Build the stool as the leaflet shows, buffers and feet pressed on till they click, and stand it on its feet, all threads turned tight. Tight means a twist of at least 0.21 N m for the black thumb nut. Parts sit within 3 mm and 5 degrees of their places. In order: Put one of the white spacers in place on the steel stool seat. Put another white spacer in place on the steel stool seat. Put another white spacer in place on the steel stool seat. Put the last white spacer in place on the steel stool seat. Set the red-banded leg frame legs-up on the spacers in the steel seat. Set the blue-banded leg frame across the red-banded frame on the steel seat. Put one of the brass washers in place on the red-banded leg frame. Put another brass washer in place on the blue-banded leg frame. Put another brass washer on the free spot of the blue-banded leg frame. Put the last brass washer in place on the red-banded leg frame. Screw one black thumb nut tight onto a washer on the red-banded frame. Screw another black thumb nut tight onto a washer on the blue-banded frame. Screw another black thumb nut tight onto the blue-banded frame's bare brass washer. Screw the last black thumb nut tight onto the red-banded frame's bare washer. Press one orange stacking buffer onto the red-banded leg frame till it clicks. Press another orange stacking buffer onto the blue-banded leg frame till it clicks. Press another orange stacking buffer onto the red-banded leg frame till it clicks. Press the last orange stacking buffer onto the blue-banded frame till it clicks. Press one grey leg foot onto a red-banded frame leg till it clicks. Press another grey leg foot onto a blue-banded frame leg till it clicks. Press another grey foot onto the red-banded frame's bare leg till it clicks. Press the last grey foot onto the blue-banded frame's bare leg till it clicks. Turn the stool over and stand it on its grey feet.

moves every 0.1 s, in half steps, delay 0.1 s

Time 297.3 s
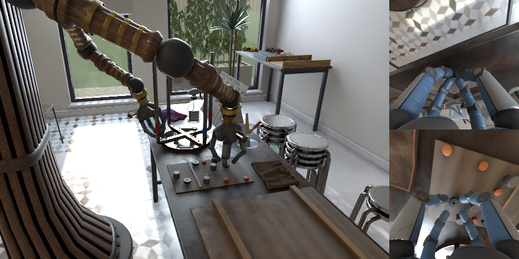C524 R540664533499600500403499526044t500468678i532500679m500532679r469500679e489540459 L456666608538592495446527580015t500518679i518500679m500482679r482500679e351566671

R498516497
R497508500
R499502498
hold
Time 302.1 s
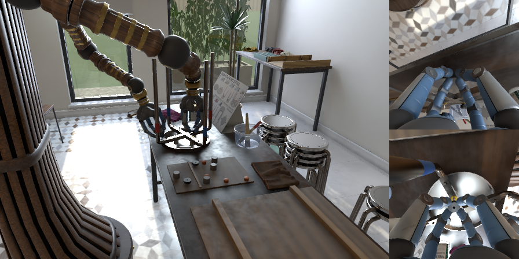C524 R502650590499600500418500557025t500477678i522500678m501522678r477500678e486541494 L456666608538592494446527580015t500518679i518500679m500482679r482500679e351566671

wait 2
R500508497
R498518497
R498518497
R499514498
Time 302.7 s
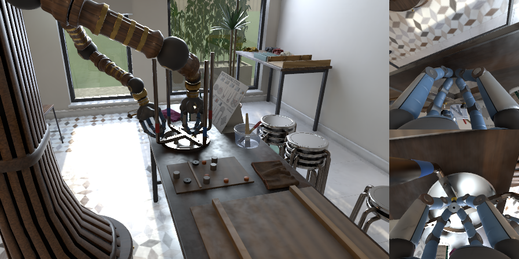C524 R502653590499600500418499557025t500477678i522500678m501522678r477500678e485542495 L456666607538592494446527580015t500518679i518500679m500483679r482500679e352566671

R499512498 Lr498500502
R499512498
R499512498
R499512498
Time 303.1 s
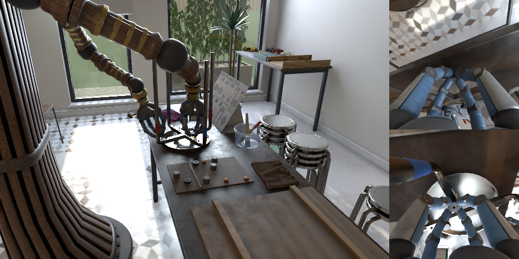C524 R502656590499600500418499557025t500477678i522500678m501522678r477500678e484544496 L456666608538592494446527580015t500518679i518500679m500482679r482500679e352566671

Lr498500501
Rt500513492i480499488m501481489r520501488 Lm499498500
hold
hold
R500502497500504497500
